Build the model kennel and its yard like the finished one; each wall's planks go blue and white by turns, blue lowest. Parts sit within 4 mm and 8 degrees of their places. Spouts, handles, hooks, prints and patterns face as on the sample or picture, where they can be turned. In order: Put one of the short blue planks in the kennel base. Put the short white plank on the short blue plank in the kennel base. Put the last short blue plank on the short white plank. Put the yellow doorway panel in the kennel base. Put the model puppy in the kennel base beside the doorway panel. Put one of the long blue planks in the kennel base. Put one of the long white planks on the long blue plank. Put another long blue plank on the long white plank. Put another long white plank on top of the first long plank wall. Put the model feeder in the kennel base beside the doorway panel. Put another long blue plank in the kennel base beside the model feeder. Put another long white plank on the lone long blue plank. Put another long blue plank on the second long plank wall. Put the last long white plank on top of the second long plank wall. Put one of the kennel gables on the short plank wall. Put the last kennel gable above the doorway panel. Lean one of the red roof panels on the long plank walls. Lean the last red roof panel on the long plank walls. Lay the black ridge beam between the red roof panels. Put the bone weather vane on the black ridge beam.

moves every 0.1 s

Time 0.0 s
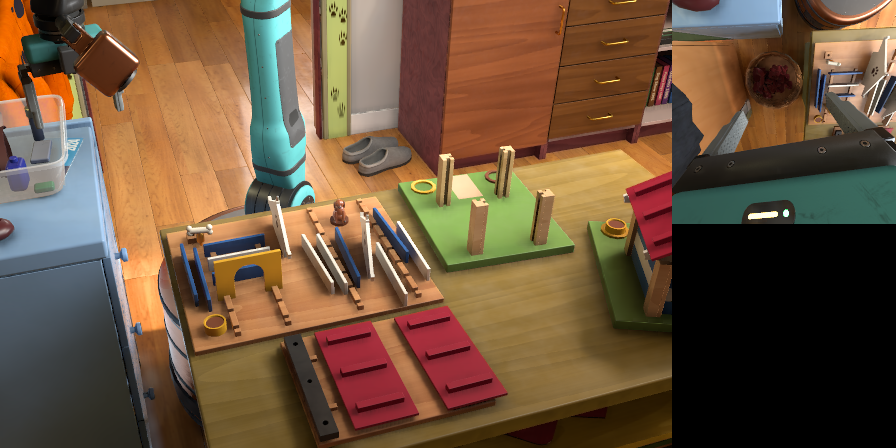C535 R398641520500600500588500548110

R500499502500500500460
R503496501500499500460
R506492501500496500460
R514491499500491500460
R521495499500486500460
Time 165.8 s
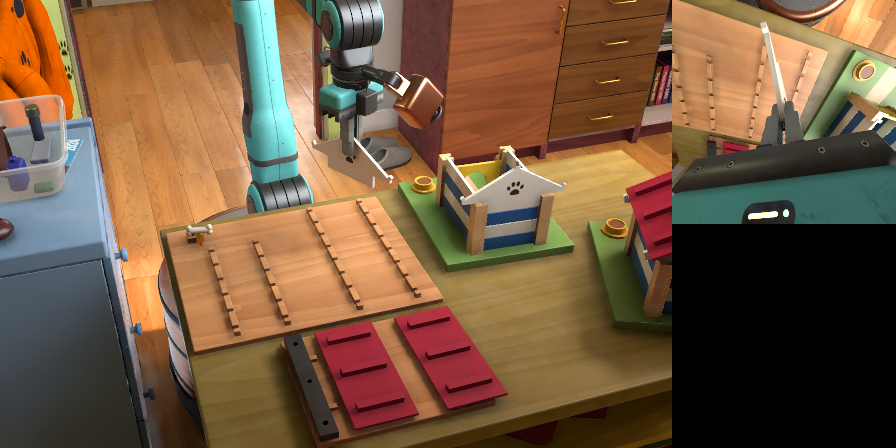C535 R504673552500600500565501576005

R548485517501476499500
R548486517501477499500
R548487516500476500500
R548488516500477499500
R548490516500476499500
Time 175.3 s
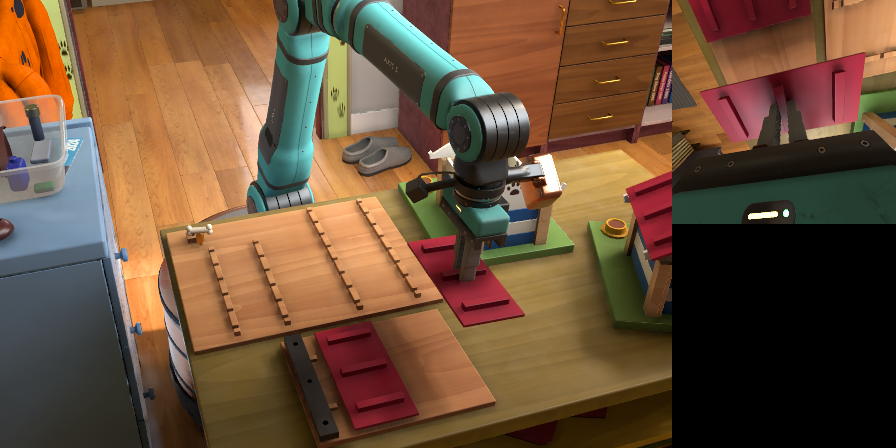C535 R542682474495600498468500595011

R523457548498501507500
R524462551498501508500
R524466553498501509500
R525471555498502509500
R526474556498502509500
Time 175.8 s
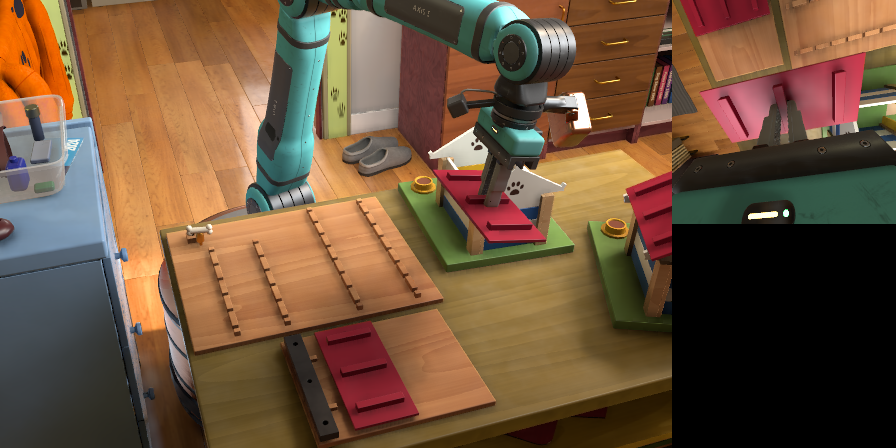C535 R552664496482598495470499595011

R527478557498502509500
R527482558498501509500
R527486559498501509500
R527490560498501509500
R527495560498502509500
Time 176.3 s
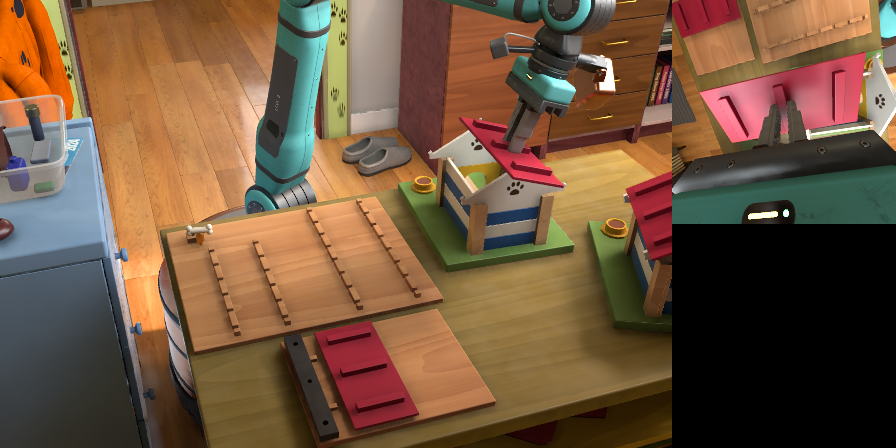C535 R565656525467594491472499596011

R528501560498502509500
R527509559498502509500
R525517555498501508500
R521527546498501507500
R515534534499501505500
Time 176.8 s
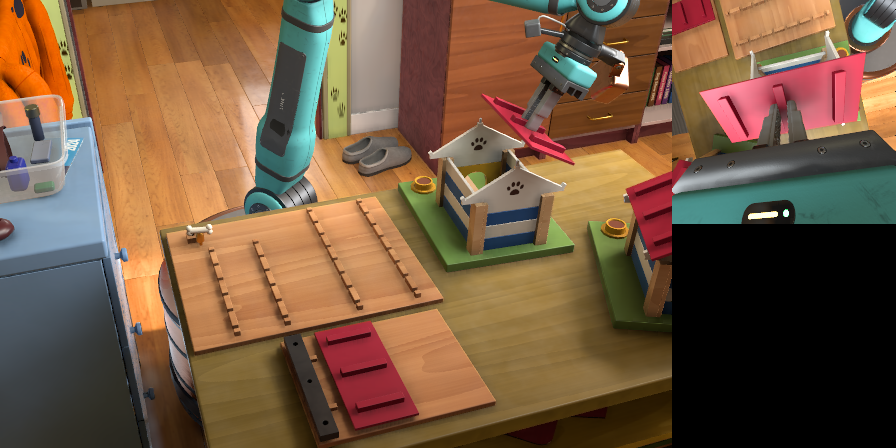C535 R577661550454588488474500597011

R508532520499501503500
R503524510
R500512504
hold
hold
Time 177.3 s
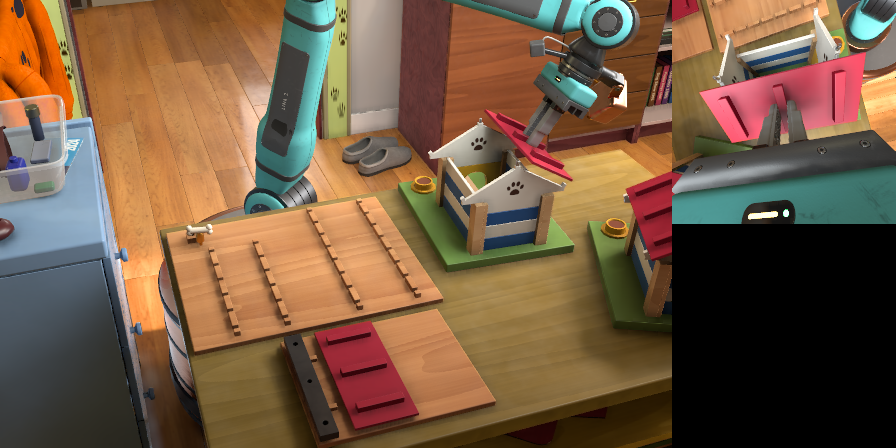C535 R579671555451587487475500597011

R499499500
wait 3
R498498500
R497498500
hold
hold
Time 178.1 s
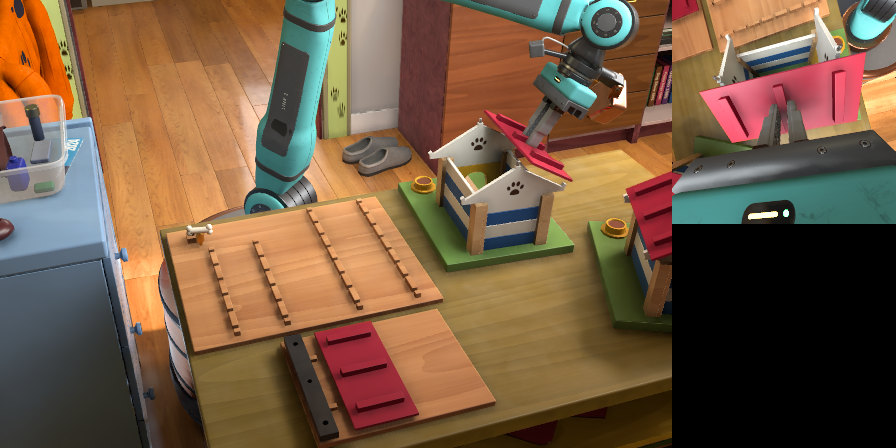C535 R579671555452587487475500597011

hold
R498501500
R497504499
R496507499
R495507499
R495506499
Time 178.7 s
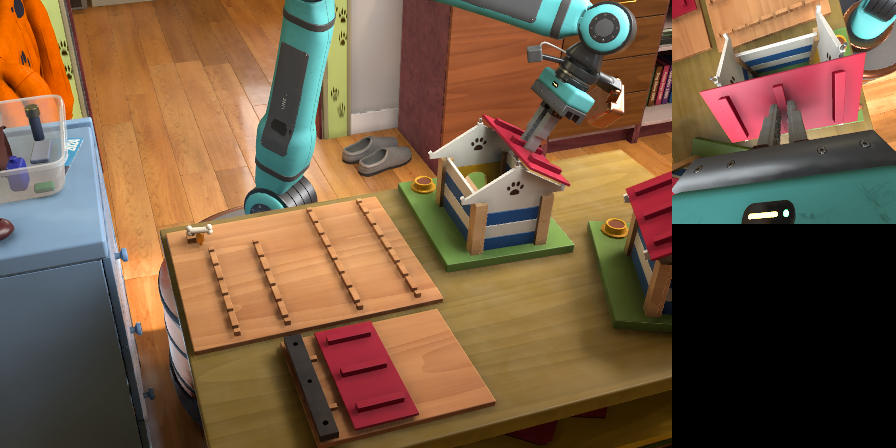C535 R578673554452587487475500597011

R495505499
hold
hold
hold
R498499501500500500515
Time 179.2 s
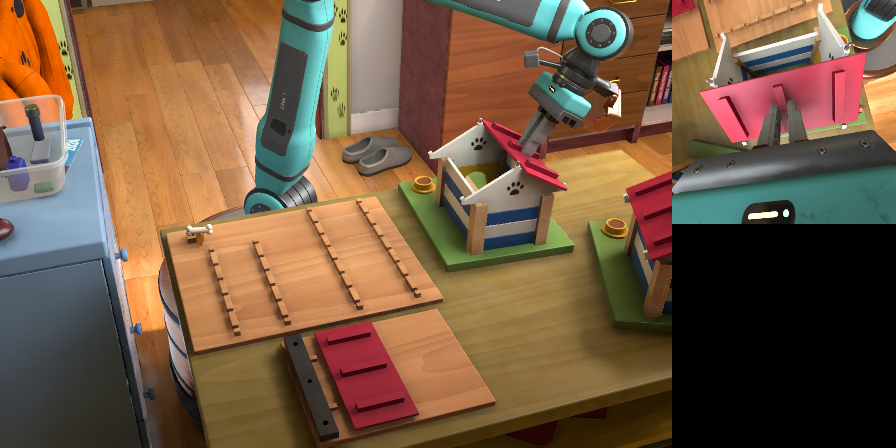C535 R577675554452587487475500597011

hold
hold
hold
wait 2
R499491500
R499482500
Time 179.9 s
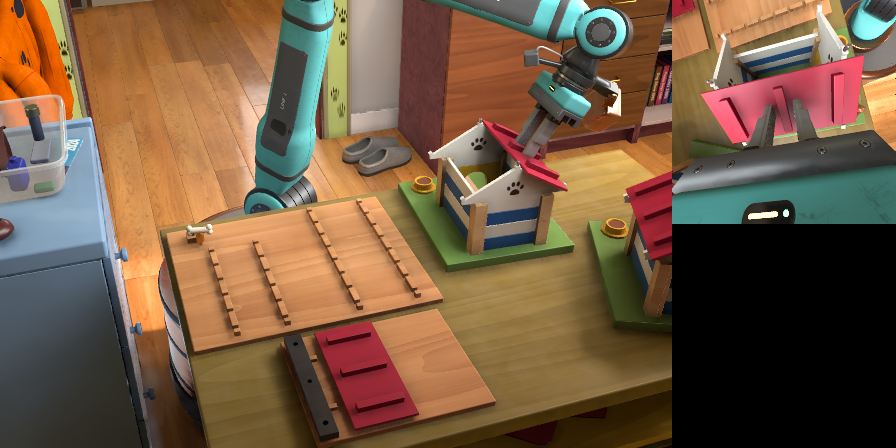C535 R577674554451586488475500597026

R498469498
R495461495
R486464484500500498500
R477473472501500496500
R468485460502499494500
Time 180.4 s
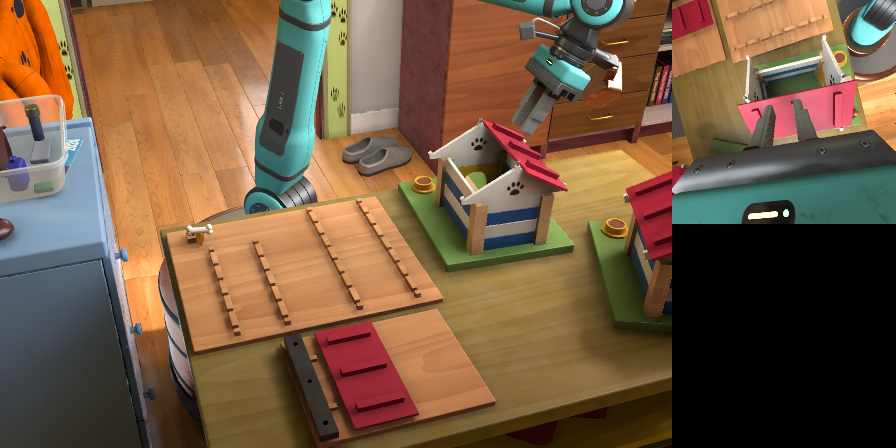C535 R572661547454588488475500597026

R464495453502499493500
R461502450502499493500
R461506450502499492500
R462509451502499492500
R462511451501499493500
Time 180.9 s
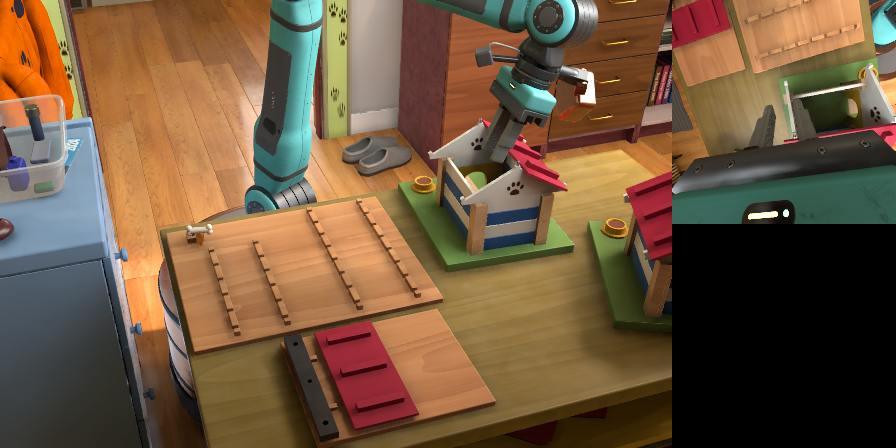C535 R558662527464593491474499596026

R462514451501499493500
R462515452501499493500
R463516452502499493500
R463517453502499493500
R464519452501499493500
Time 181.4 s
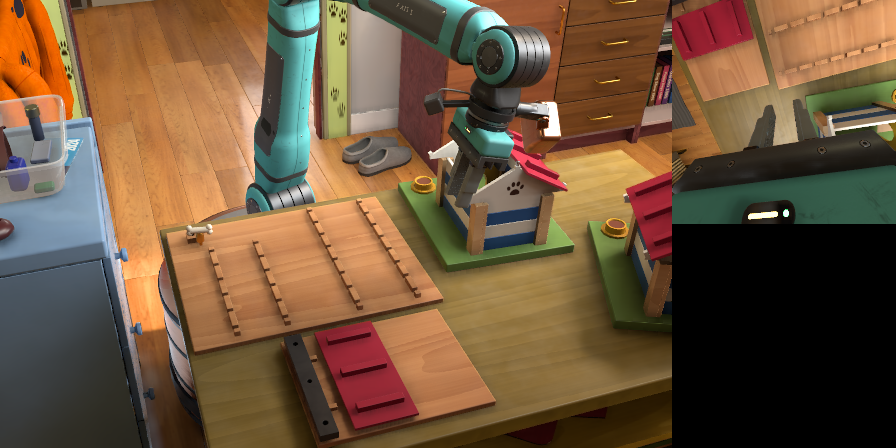C535 R541670503476597495472498596026

R464520453501499493500
R464520453501499493500
R464521454501499493500
R464523454501499493500
R465524455501499493500
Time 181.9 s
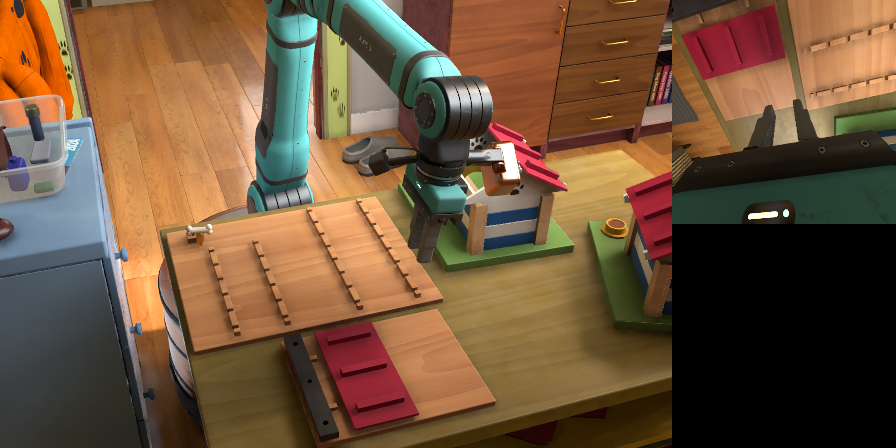C535 R525680482487599497471499596026

R466526455501499494500
R467528456501499494500
R467530457501499494500
R468532459501500494500
R472533465501500495500
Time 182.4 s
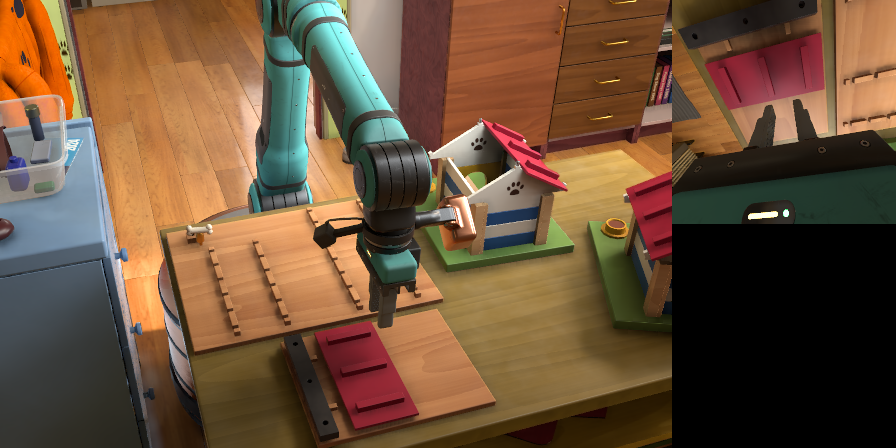C535 R511694462497600499470499595026

R478533472501500496500
R487527483
R493520491
R498510498499500499500
hold
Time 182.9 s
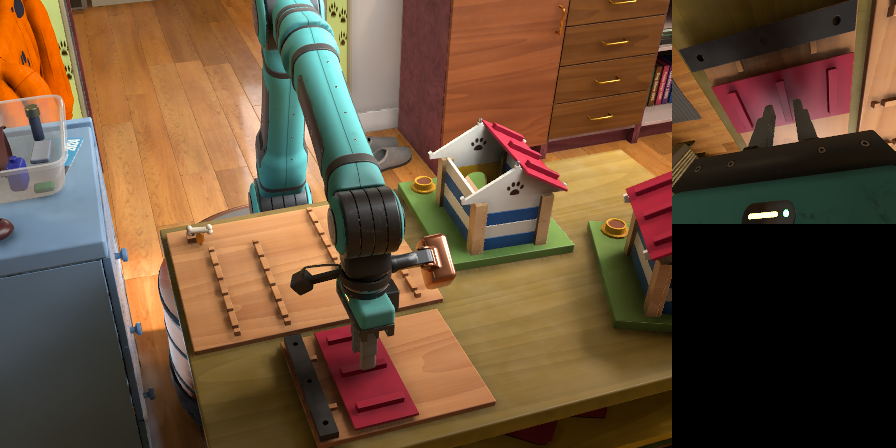C535 R506704455500600500469500595026

R500500501
hold
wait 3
R502498502
hold
R502498502
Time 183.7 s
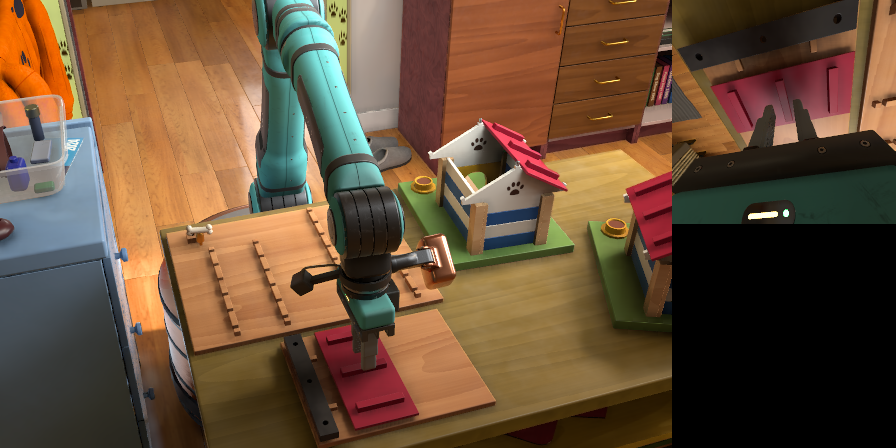C535 R506704455500600500469500595026

hold
hold
R500505502
R500512502
R500515502
R500513501
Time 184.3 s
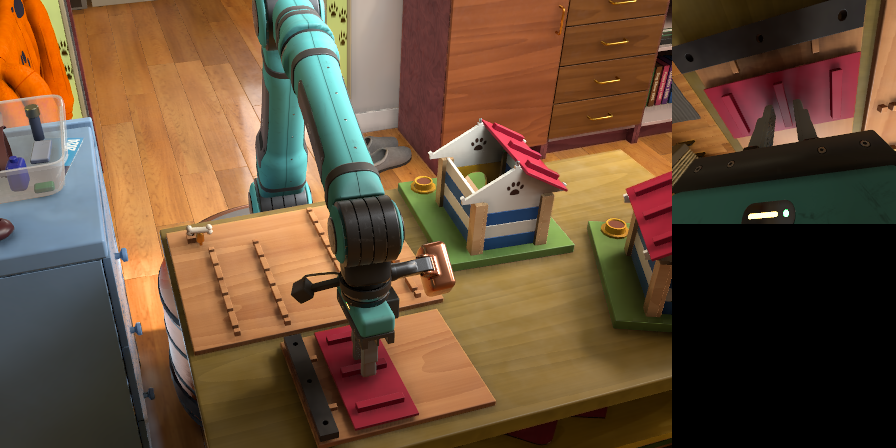C535 R506708455500600500469500595026

hold
hold
hold
R500499502500500501474
hold
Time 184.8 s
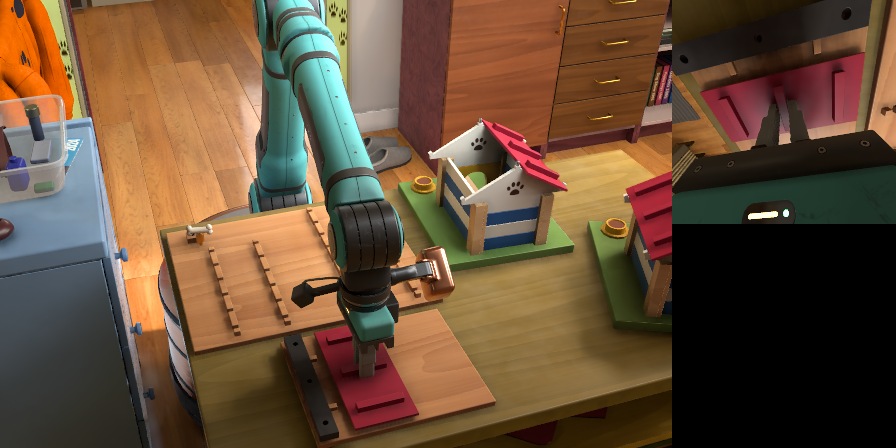C535 R506710455500600500469500595011

hold
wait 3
R501491501
R502482503
R506469512500500498500
R511461523501500496500
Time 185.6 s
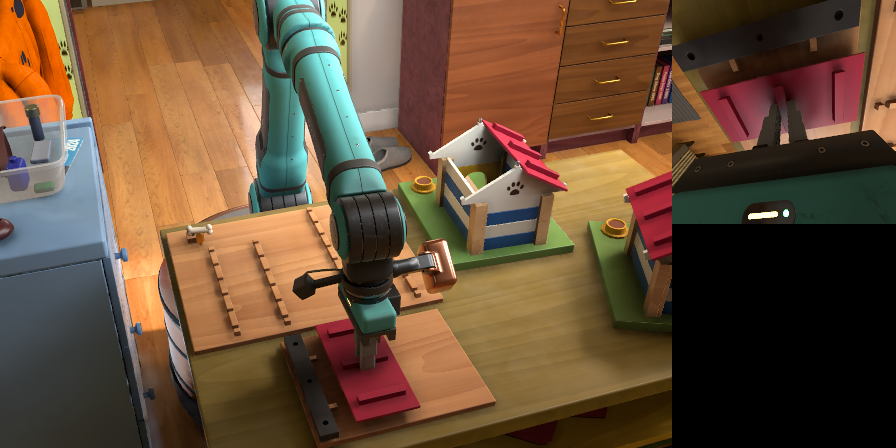C535 R507705456500600500469500595011

R517457536501500494500
R522459543502501493500
R525463549502501492500
R526467552502501492500
R527470553502501492500
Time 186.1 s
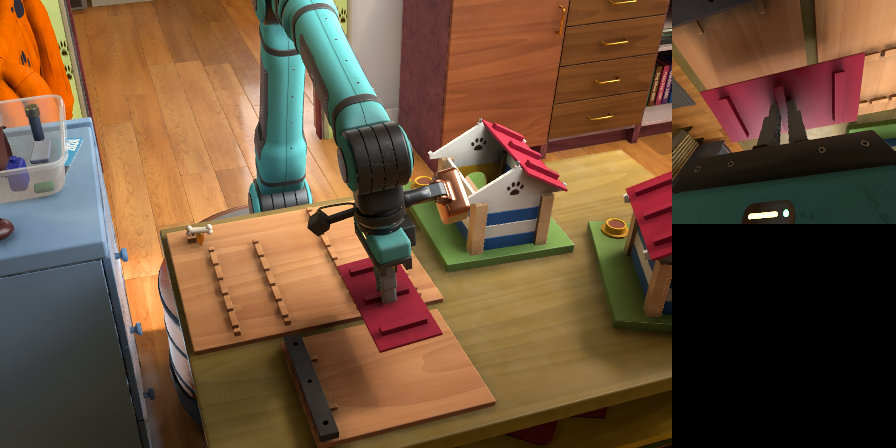C535 R516688475511599502470501596011

R528472554503501492500
R528474555503501491500
R528475556503501491500
R528476557502501491500
R528478556503501491500
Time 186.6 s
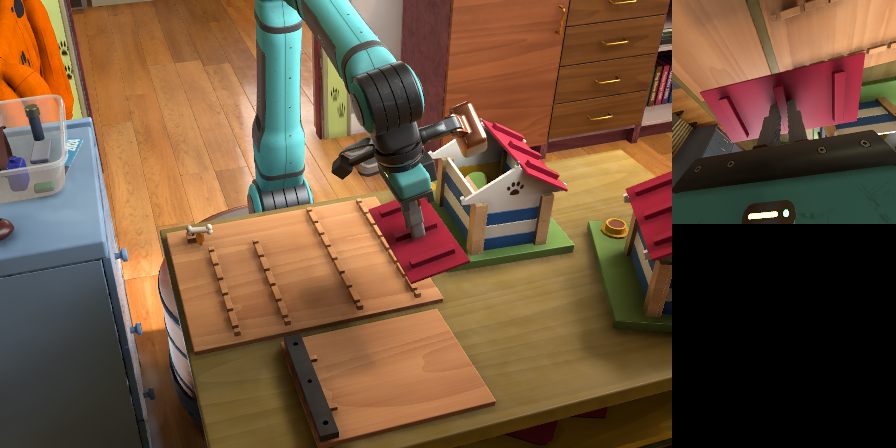C535 R528677499523597506472501596011

R528480557503501490500
R529481557503501490500
R529482558503501490500
R529484558503501491500
R529487558503501491500
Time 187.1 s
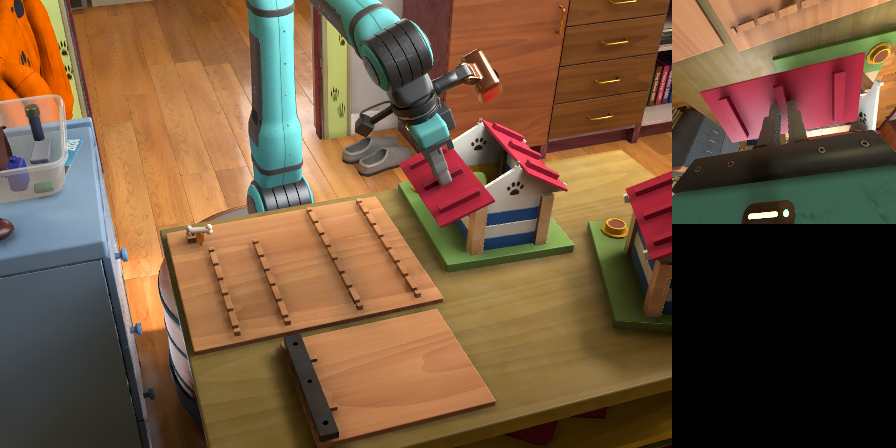C535 R540669525536593509474501597011

R529490557503501491500
R526497553502500491500
R522502545502500492500
R515508531502500494500
R509510518
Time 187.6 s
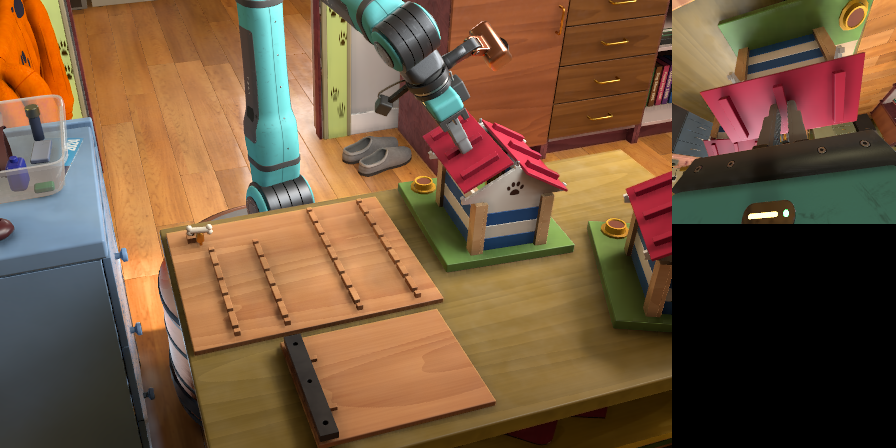C535 R551669546547587512475500597011

R504508508
hold
hold
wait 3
R499499500
R498500500
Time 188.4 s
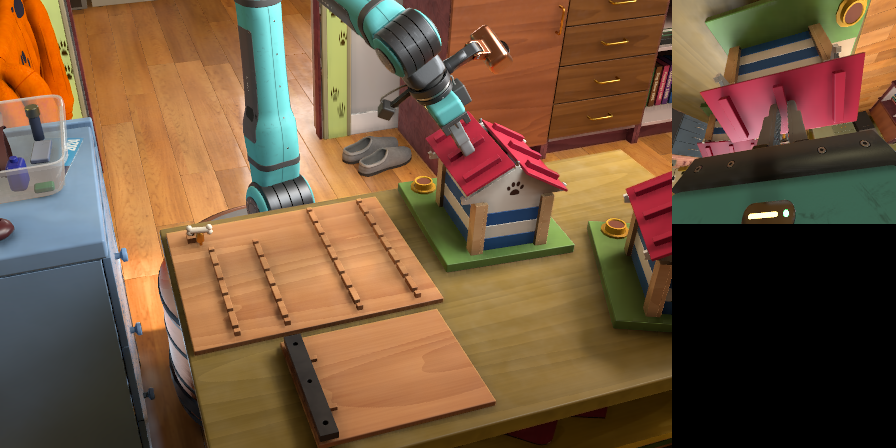C535 R552671548548587513475500597011

hold
hold
hold
R501501501
R502504501
R504507502
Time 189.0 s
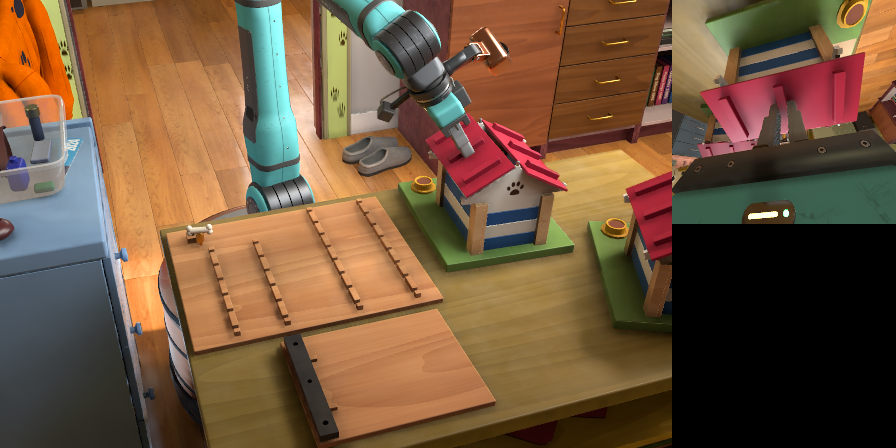C535 R552672548548587513475500597011

R504507502
R504506502
R503505501
hold
hold
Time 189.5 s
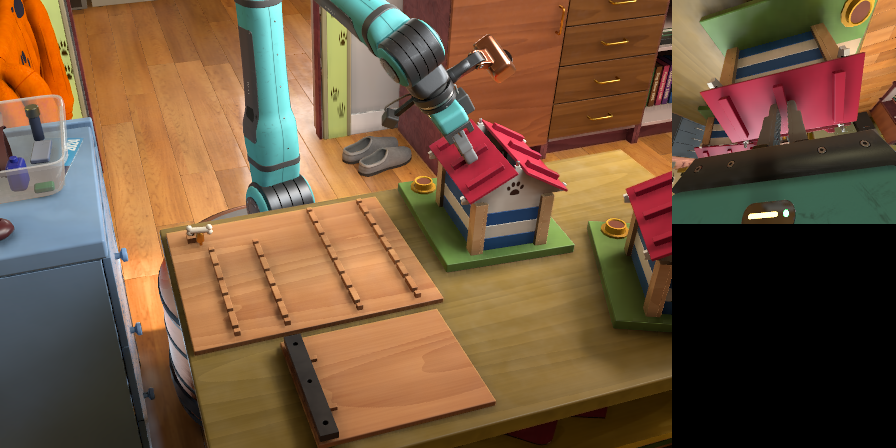C535 R554675548548587513475500597011

hold
R499499501500500500515
hold
hold
R500499501
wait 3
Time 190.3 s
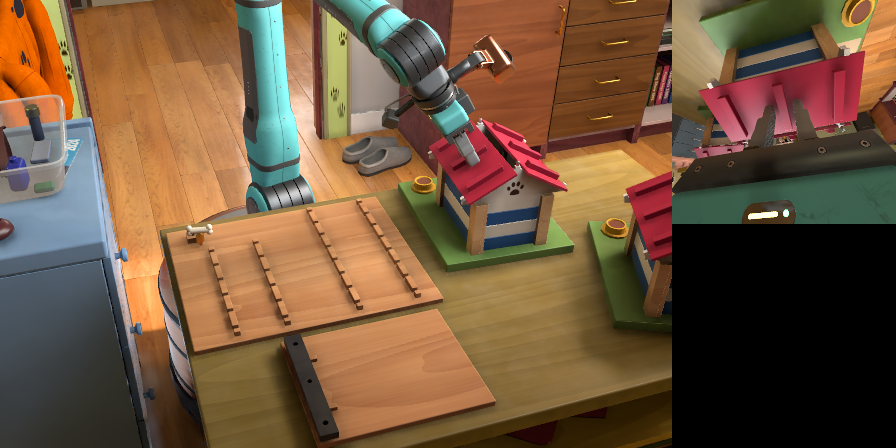C535 R554675548548587513475500597026

R498491500500501500500
R497483497500502501500
R490472488502505502500
R482467477504509505512
R474472466506514507500
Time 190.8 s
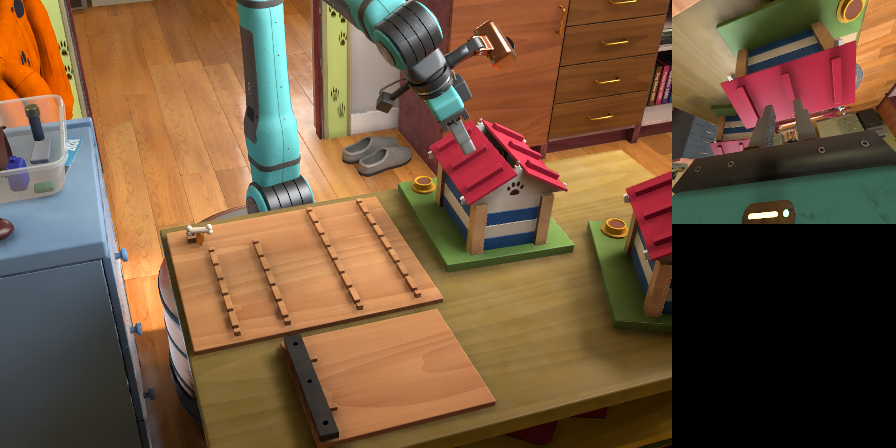C535 R550666543546588512482496598036

R469482459507517508500
R466492456507519509500
R465499455507519509500
R466504455506520510500
R466507455505520510500
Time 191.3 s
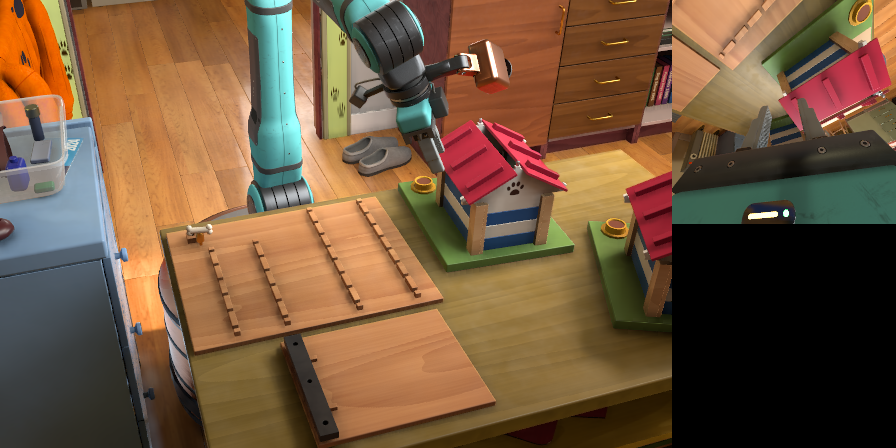C535 R535664523536593510513485598038

R466510455505520509500
R465512455505520509500
R465514455504520509500
R466516454504520509500
R466518455503520509500
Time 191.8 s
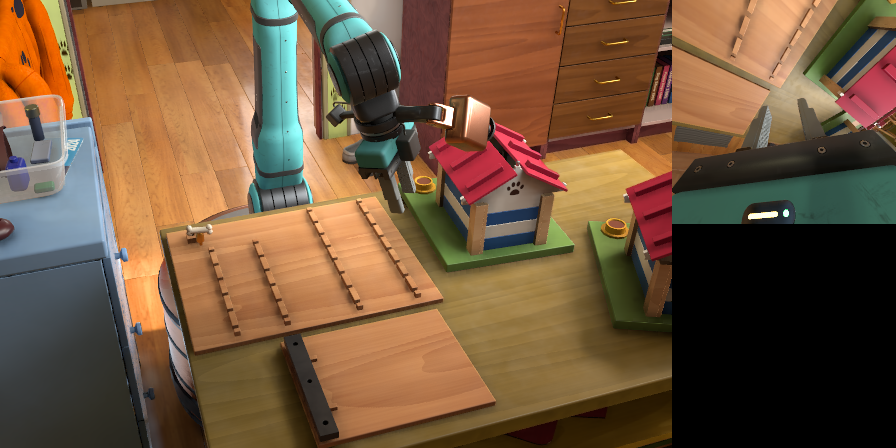C535 R520670502526596507544481588038

R466519455503520509500
R466520455502521509500
R466522455502521509500
R466524455501521508500
R466525455501521508500
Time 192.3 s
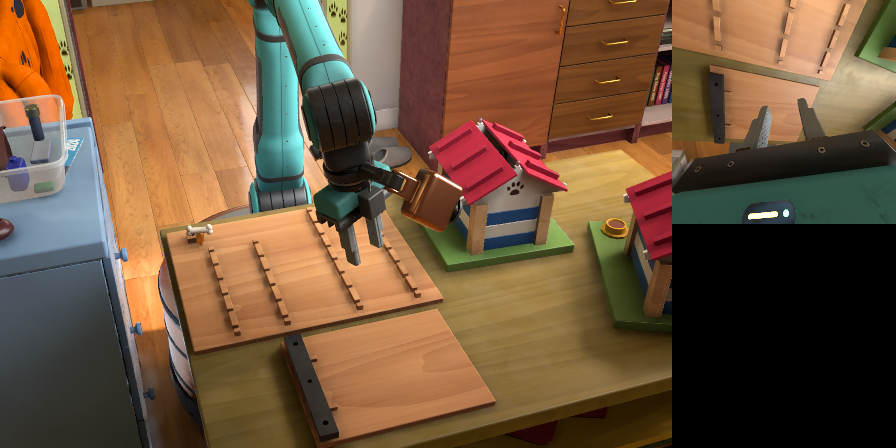C535 R505680481516599505572486568038

R466527454500521508500
R466528454500521509500
R466532455499520509500
R468534457499520508500
R471536462499518507500
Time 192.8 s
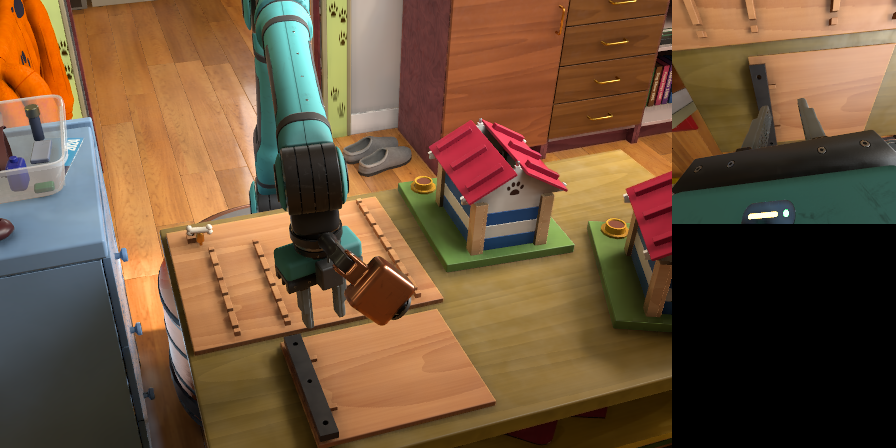C535 R492692462505600502590494544038

R477535469499515505500
R485529479498510504500
R492521489
R497511497
R500504500
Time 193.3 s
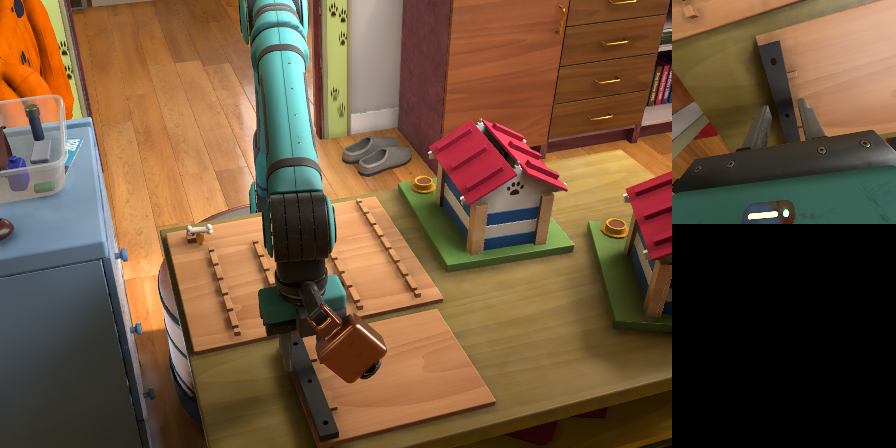C535 R485705453500600500595500530038

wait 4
R500498501
hold
R501497501
hold
R501498502
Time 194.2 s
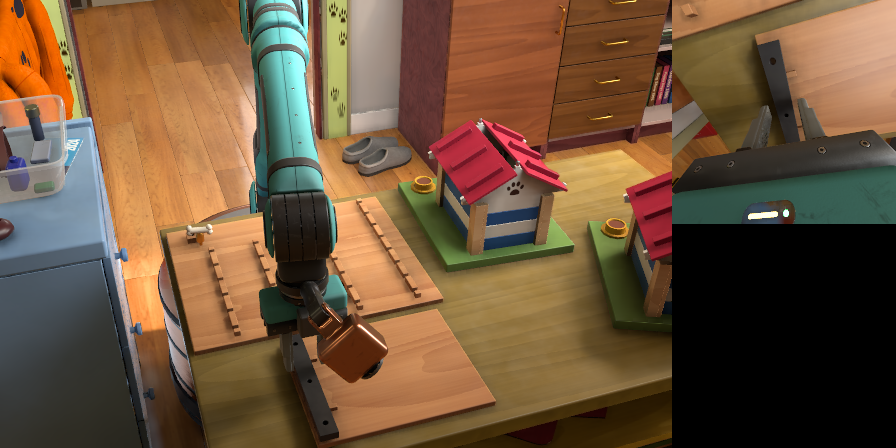C535 R485704453500600500595500531038

hold
hold
hold
R500506501
R499513501
R499516501
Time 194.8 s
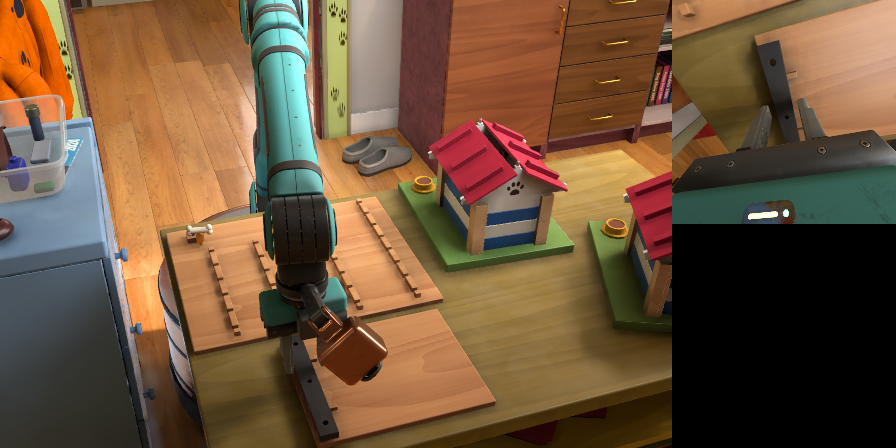C535 R485707453500600500595500531038

R500513501
R501507501
hold
hold
R500498502500500500462
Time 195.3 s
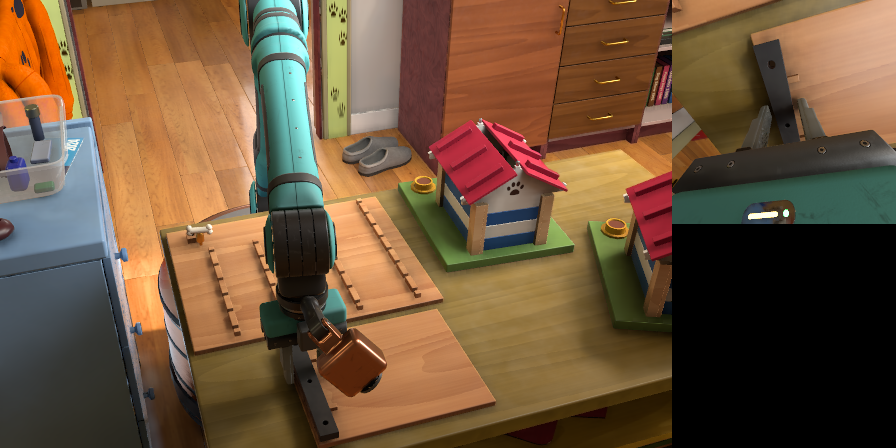C535 R485711453500600500595500531038

hold
hold
hold
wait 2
R501490501
R502481503
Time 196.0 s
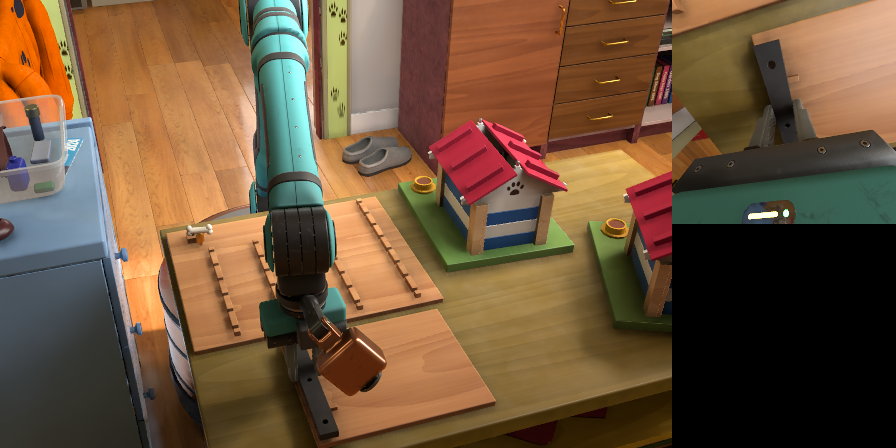C535 R485709453500600500595500531025

R509467512
R517458522500501500500
R526455534
R531458540
R535463545
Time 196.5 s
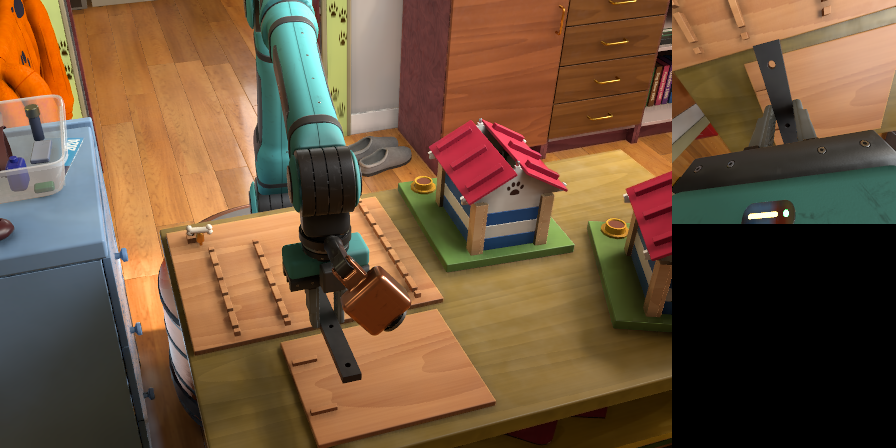C535 R494692465500600500595500530025

R536466547500501500500
R537468549
R538470549500501500500
R538472550
R539473550
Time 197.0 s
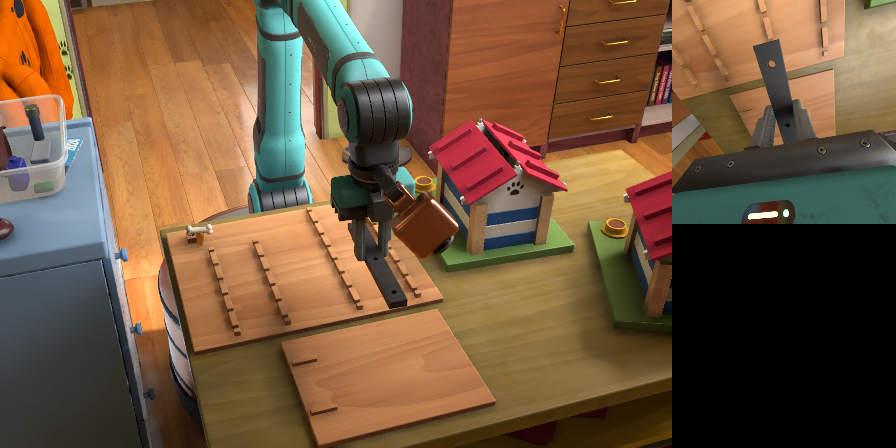C535 R511679487500600500596501529025

R539475551500501499500
R539475551
R539477551
R539478551501501500500
R540479551
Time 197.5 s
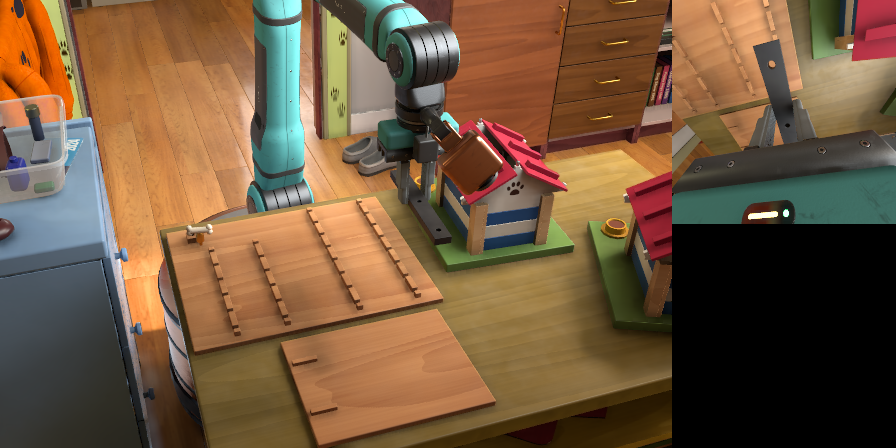C535 R528669509500600500596500527025

R540480551
R540481552500501499500
R540483552
R540485553
R540486553501501500500
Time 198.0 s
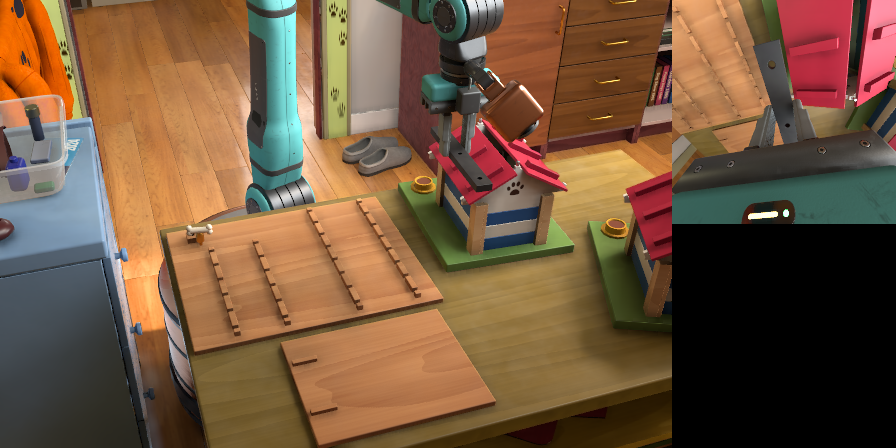C535 R544662530500600499596500526025

R541489553
R540491552
R537498549500501499500
R533503543
R523509530
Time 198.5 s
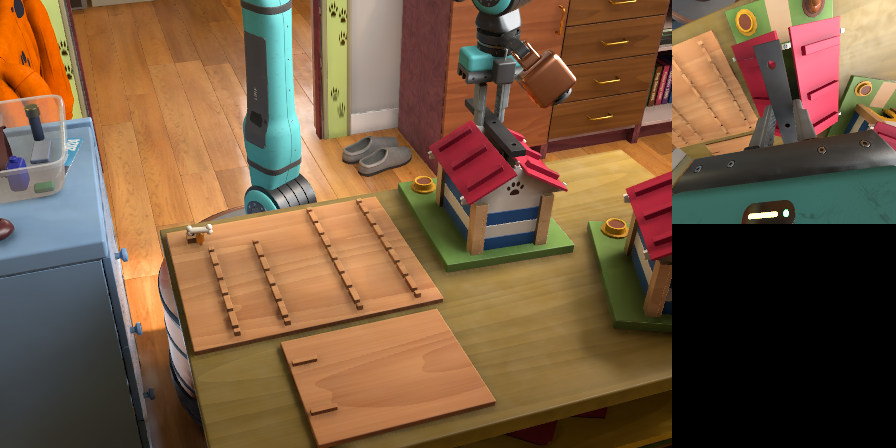C535 R562660554500600499597500525025

R513512518
R505509507
hold
hold
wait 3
R498500500
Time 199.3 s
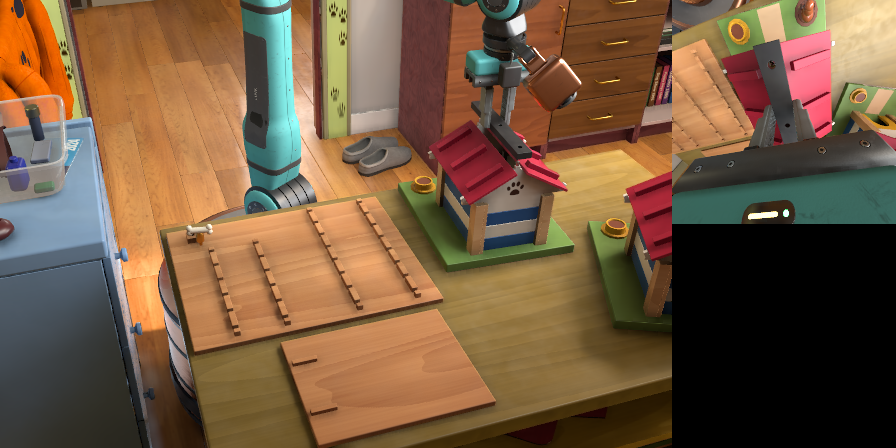C535 R564663557500600500597500525025

hold
hold
hold
R499502500
R499506500
R499509500
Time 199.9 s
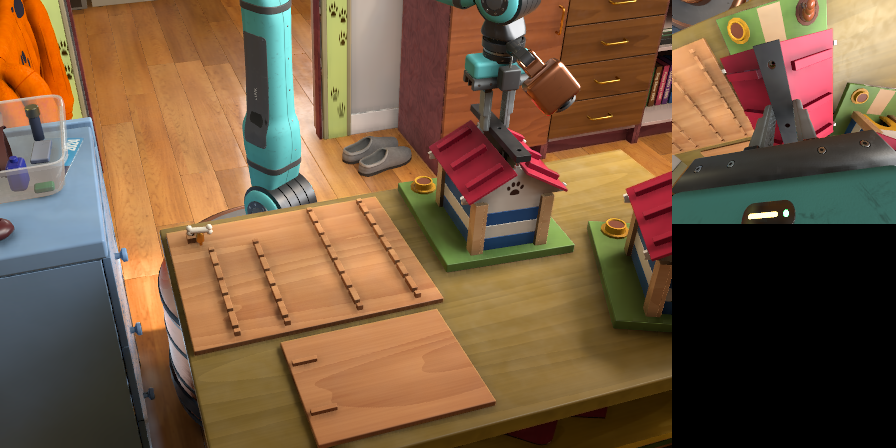C535 R564665557500600500597500525025

R499509500500499500500
R499508500500498500500
R499507500500497500500
R499504501500497500500
hold
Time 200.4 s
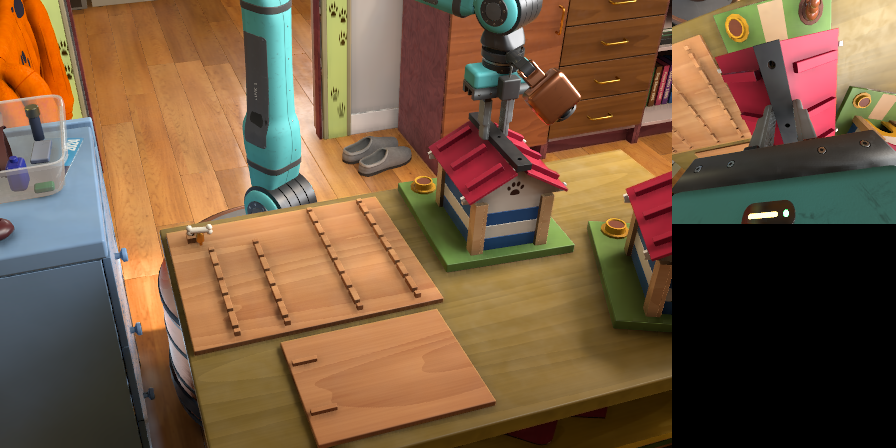C535 R564669557500600500596500528025

hold
hold
R499499500500500499513
hold
hold
R499499501
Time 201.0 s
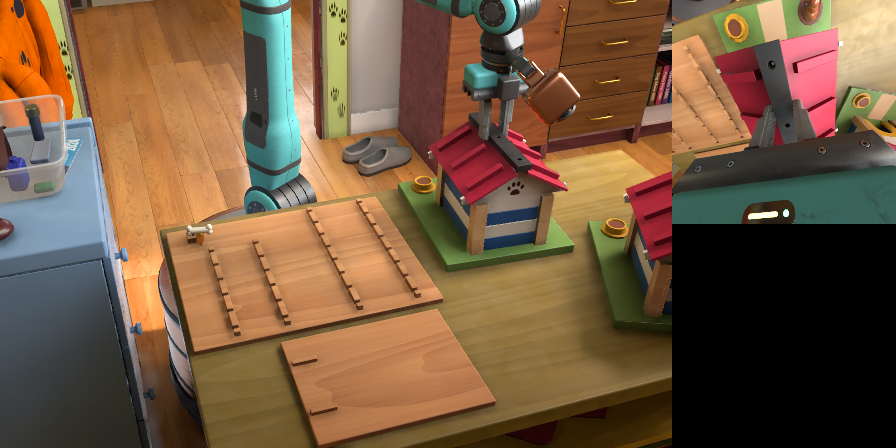C535 R564669557501600500596499528025

hold
hold
hold
hold
R499491501
R498482500500499500500
